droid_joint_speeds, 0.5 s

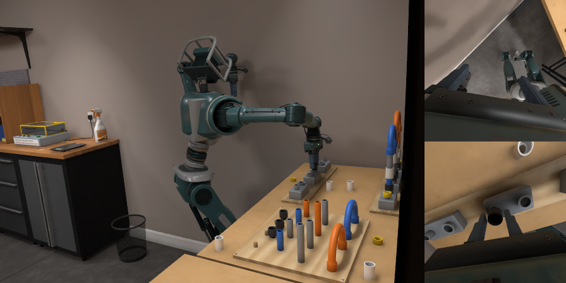R joints 93 53 -108 98 -91 74 104, 471 -280 74, 0 -1 -100, -86 -51 1, 39. L joints -1 131 34 115 141 -96 25, 302 269 412, 0 -1 -100, -27 -96 1, 110. Torso joints 398. Base. Camera -539 -1703 585, 32 92 -21, 94 -34 -8

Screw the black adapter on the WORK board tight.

[0.04, 0.00, -0.03, 0.01, 0.02, 0.00, -1.98, 0.65, 0.00, 0.01, 0.01, -0.03, 0.01, -0.02, -0.01, 0.00, -0.010, 0.000, 0.000, 0.000]
